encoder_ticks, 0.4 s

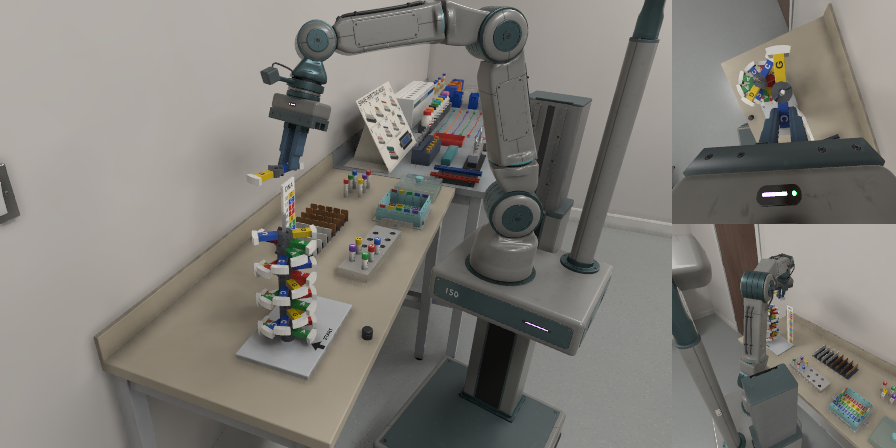R joints 58 10 17 89 11 66 -43, 462 -314 1166, 34 -1 -94, -4 -100 0, 14. Torso joints 470. Base. Camera 1112 292 1491, -71 -54 -46, -61 79 2
2713,2158,2244,3062,2170,2804,1563,14,470,0,0,2048

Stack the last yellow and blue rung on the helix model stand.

2650,2157,2267,3128,2149,2722,1642,0,470,0,0,2048
